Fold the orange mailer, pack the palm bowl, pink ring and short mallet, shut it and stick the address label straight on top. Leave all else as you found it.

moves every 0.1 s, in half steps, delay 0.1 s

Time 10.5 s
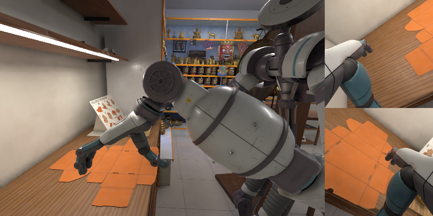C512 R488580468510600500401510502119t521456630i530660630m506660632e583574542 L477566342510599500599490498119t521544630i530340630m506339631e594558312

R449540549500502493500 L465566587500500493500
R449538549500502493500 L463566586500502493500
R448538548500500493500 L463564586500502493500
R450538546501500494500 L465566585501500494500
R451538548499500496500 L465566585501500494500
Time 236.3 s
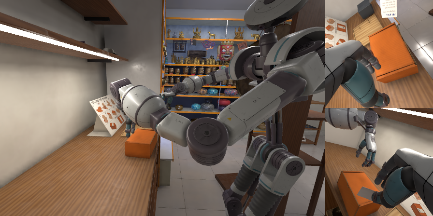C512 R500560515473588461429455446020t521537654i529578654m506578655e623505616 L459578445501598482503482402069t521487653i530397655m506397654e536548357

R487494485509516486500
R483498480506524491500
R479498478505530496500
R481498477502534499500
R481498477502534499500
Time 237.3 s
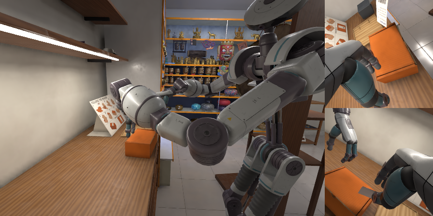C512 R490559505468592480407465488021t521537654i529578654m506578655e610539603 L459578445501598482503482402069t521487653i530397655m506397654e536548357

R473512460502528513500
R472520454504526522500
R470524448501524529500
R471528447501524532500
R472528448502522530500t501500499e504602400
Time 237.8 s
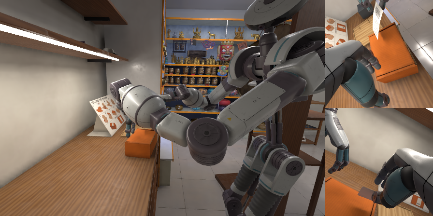C512 R481563494447584489415448509021t521537654i529578654m506578655e605567582 L459578445501598482503482402069t521487653i530397655m506397654e536548357

R477530455503516525500e506580416
R481534464502510520500e510558436
R486536471502508516500e516546447
R490532475502506513500
R495518484
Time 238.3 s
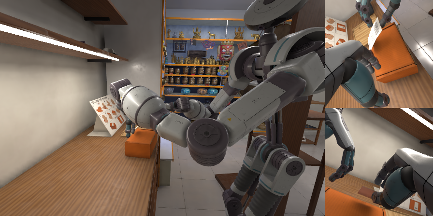C512 R476569485433574497427434516020t522537653i529578654m506578655e607581566 L459577445500598483503483402069t521487653i530397655m506397654e536548357

R500512493t499500501
hold
hold
hold
hold
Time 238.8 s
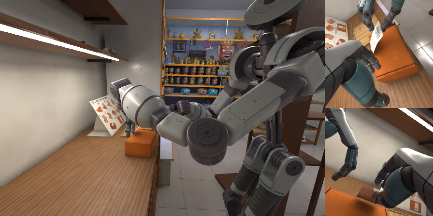C512 R476571485432573497427433516021t521537654i529578654m506578655e608582565 L459578445501598482503482402069t521487653i530397655m506397654e536548357

R503500500 L502500499
Rt500500499
hold
hold
R500500500
hold
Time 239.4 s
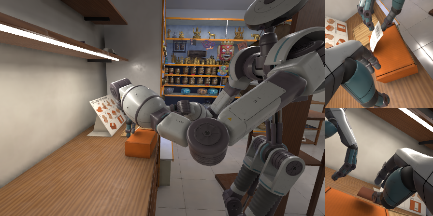C512 R476571485432573497427433516020t521537653i529578654m506578655e608582565 L459578444501598482503482402069t521487653i530397655m506397654e536548357

hold
R509516496499500498500
R516532491499500496500
R519542491499500488500 L500500500
R516538495498500484500
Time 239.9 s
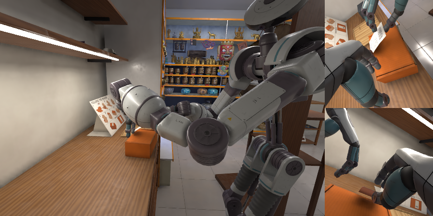C512 R478575483434575497426435516021t521537653i529578654m506578655e610584564 L459578444501598482503482402069t521487653i530397655m506397654e536548357

R514534499498500480500t500500501e493494507
R512528499498500480500e487492509
R507514500497500485500
hold
hold
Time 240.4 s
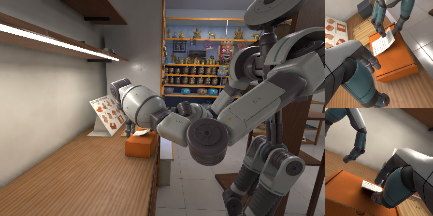C512 R482582483445584495417447518021t521537654i529578654m506578655e609583565 L459578444501598482503482402069t521487653i530397655m506397654e536548357

R500500500
hold
Rt500501499
hold
hold
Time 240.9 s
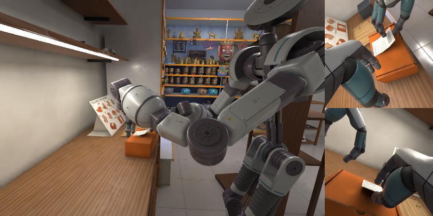C512 R482582483446584495417447518020t521538653i529578654m506578655e609583565 L459578444501598482503482402069t521487653i530397655m506397654e536548357

hold
Rt500499500
L501500504
R502500499502500499500 L499508540
L500520582
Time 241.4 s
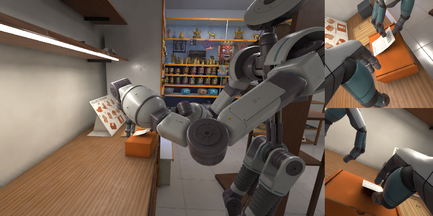C512 R482582483446584495417447518020t521538653i529578654m506578655e608583565 L459578445501598483503483402069t521487653i530397655m506397654e535548359

R501502502499500498500 L500526609
R502502503498500497500 L500528609
L499532584
Rt500500501 L501540556
L502538526
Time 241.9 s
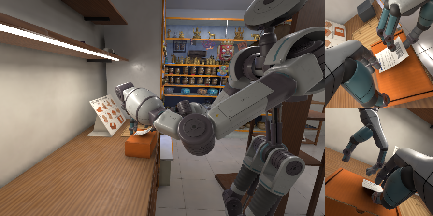C512 R482582483447585495416449518021t521537653i529578654m506578655e608583565 L459585469501598482503482402069t521487653i530397655m506397654e532550376

L501528509
L500520500
L500520500
R497504502499500491500
R492504503498500480500t500500499 L500518497
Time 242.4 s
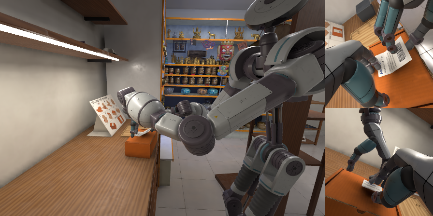C512 R483582483448585495416449518020t521538654i529578654m506578655e608582565 L459590472500599484503484401068t521487653i530399654m506398654e533552377

R488502501497500475500 L499518496
R488504501497500472500 Li500497501m500498501
R491504501497500472500t500499500 Li500496501
R490502503497500475500
R490502503497500475500e458486496 Lm500497501
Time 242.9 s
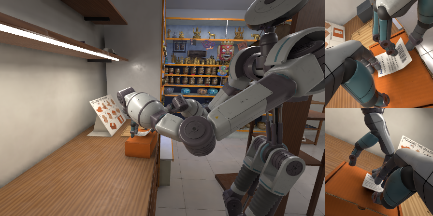C512 R482584483468594492407470519020t521538653i529578654m506578655e598580563 L460590472501599485503485401068t521487653i530400655m506398654e533552377

R490502503495500476500 Li500495500
R492500503498500484500
R496500501 Li500494500
Rt499500500 Lm499497501
hold
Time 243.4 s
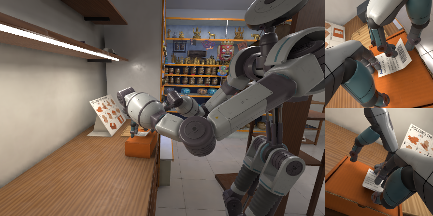C512 R481585483481598490403483519021t522537653i529578654m506578655e592578562 L460590472500599485503485401068t521487653i530399654m506398654e533552377

Li500493501m499497501
hold
R494500502 Li500493500
R492500503 Lm500497500
Li500493500
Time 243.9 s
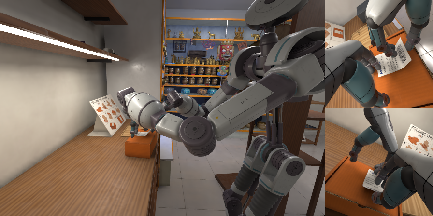C512 R481585483481598490403483520021t521537653i529578654m506578655e592578562 L460590471500599485503485401069t521487653i530398655m506397655e533552377

hold
Rt500501500 Li500493500
Li500492500m500497501
R498502501499500498500
R498502501498500494500
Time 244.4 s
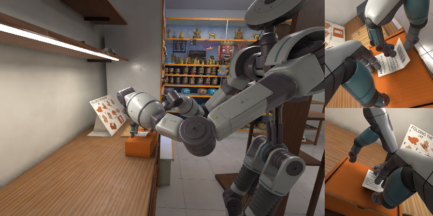C512 R481584483481598490403483520020t522538653i529578654m506578655e592578562 L460590471500599485503485401069t521487653i530398654m506397654e533552377

R500504500497500490500
R500504500498500487500t499500501
R501502502499500488500 Li501492500m500498501
R503500500500500490500
R506502501499500491500
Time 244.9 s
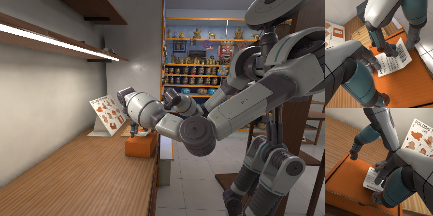C512 R482585483489599489402491520020t521538654i529578654m506578655e589578561 L459590471500599485503485401069t521487653i530398654m506397654e533552377

R506502501499500491500t500500499 Li500492500
R504502502499500491500t500499499
R504500502499500491500
R503500500500500493500 Lm499498501
Li500491500
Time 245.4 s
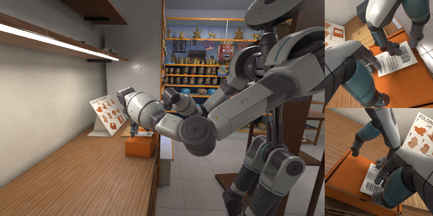C512 R484585483496599487402499520021t521537653i529578654m506578655e587577560 L459590471500599485503485401069t521487653i530398654m506397654e533552377

hold
hold
hold
hold
R498504501
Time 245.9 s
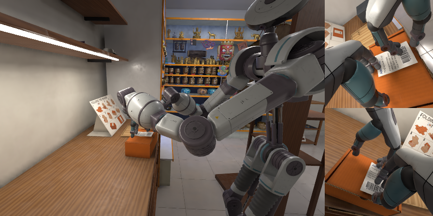C512 R485585483497599488402500520021t521537653i529578654m506578655e587577560 L460590471500599485503485401069t521487653i530398654m506397654e533552377

hold
hold
Li500491501
Lm500499502
R498500501
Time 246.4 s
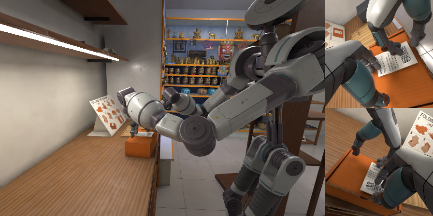C512 R485585482497599488402500520021t521537653i529578654m506578655e587577560 L460589471500599485503485401069t521487653i530398655m506397655e533552377

R513484511 Li500491500m500499501
R528464524500500503500
R539456543499500506500
R545464559501500504500 L500518500i500492499m499499500
R549472571501500504500e559470571 L504504502
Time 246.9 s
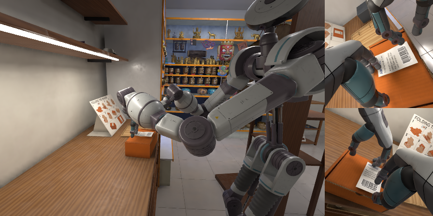C512 R491578489494599488402497520021t521537653i529578654m506578655e593575568 L459589471500599485503485401070t521487653i530396655m506397655e533552377

R548474574502500506500e568462577 L512488506
R550474575502500506500e572456576 L525488511m500499500
R553472573501500504500 L537498513i500504500m501500499
R556476573501500504500 L530522508i500507500m501501499
R553474573502500506500 L514528502i500507500
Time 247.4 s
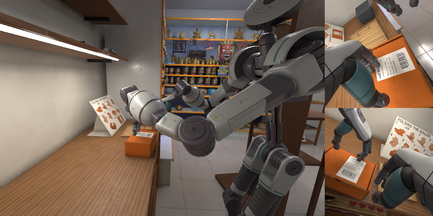C512 R504571508489599489402491520021t521537653i529578654m506578655e613563588 L465589474500598483503483402072t521487653i530392654m506397655e534554376

R550474572502500506500 L501518502
R548480569501500504500 Li500503500
R532488548500500503500
Li500502501m500499501
L504500495
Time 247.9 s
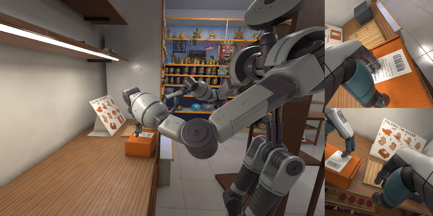C512 R515565524483598489403486520021t521537653i529578654m506578655e631549600 L466590474500599484503484401069t521487653i529397654m506398654e535555376

L511484492e493490487
R497500500 L531482492m500499500
L554492493i500499500
L548510495
L522518496
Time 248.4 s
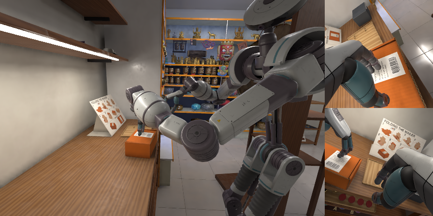C512 R515565523484598489403486520021t521537653i529578654m506578655e631549600 L473588473500598482503482402069t521487653i530398655m506397655e537556370

L500518500
L497522500
L498516501
hold
Li500498500
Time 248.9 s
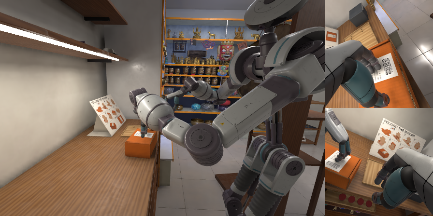C512 R515565523484598490403486520021t521537653i529578654m506578655e631549600 L475590473500599483503483401068t521487653i530399655m506398654e538557371

hold
L505498496
L512482496i500497500
L531480495
L551490492i500500499
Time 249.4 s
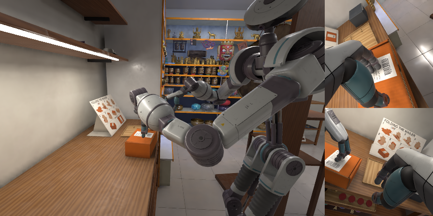C512 R515565523484598490403486520021t521537653i529578654m506578655e631549600 L476588472500599483503483402070t521487653i530397655m506397654e538557369

L546512492i500501500
L522518496
L502518499
L498520501
L498514501
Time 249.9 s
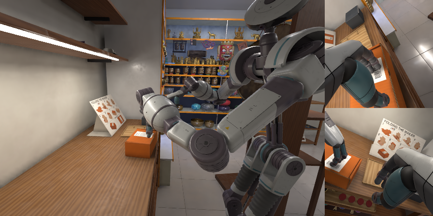C512 R515565523484598490403486520021t521537653i529578654m506578655e631549600 L483590471500598483503483402069t521487653i530397655m506397654e541560366

hold
hold
hold
L499494498i500498500
L500474497
